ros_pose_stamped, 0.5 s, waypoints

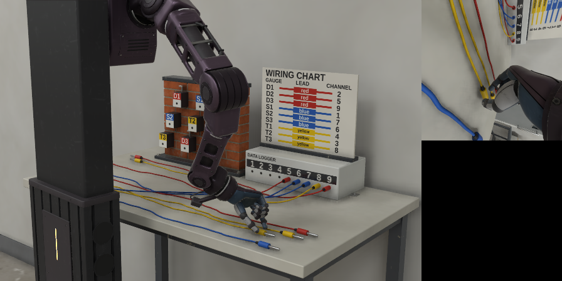R 188 -378 20, 6 -64 -76, 100 10 0, 11, tips 13 22 104, 13 56 105, 6 37 62, -9 34 55, -18 33 50. Base. Camera -913 -1335 561, 68 70 -22, 72 -70 0
pose: {position: {x: 0.1880, y: -0.3782, z: 0.0201}, orientation: {x: 0.631, y: 0.695, z: -0.232, w: 0.254}}
gripper: {position: 0.0112}
thumb: {thumb_x: 0.0126, thumb_y: 0.0224, thumb_z: 0.1041}
index: {index_x: 0.0128, index_y: 0.0558, index_z: 0.1049}
middle: {middle_x: 0.0057, middle_y: 0.0366, middle_z: 0.0619}
ring: {ring_x: -0.0087, ring_y: 0.0335, ring_z: 0.0555}
little: {little_x: -0.0183, little_y: 0.0326, little_z: 0.0503}
base: {forward: 0.0000, left: 0.0000, turn_left: 0.000}

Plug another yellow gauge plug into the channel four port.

pose: {position: {x: 0.1876, y: -0.3785, z: 0.0120}, orientation: {x: 0.631, y: 0.695, z: -0.232, w: 0.254}}
gripper: {position: 0.0077}
thumb: {thumb_x: 0.0126, thumb_y: 0.0264, thumb_z: 0.1041}
index: {index_x: 0.0128, index_y: 0.0528, index_z: 0.1049}
middle: {middle_x: 0.0057, middle_y: 0.0366, middle_z: 0.0620}
ring: {ring_x: -0.0087, ring_y: 0.0341, ring_z: 0.0551}
little: {little_x: -0.0180, little_y: 0.0326, little_z: 0.0504}
